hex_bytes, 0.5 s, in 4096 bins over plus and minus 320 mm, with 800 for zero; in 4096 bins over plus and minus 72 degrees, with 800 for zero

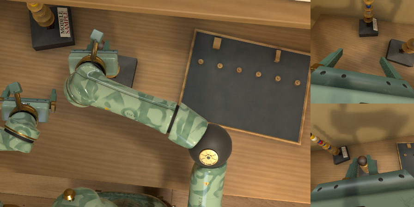R -144 844 319, 1 71 71, 100 0 -1, 26. L -350 936 215, -18 73 66, 97 24 -1, 110. Base. Camera 1154, 0 98 19, 100 0 0

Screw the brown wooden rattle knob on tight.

80180280088780177BA69800800800800800800000800800800
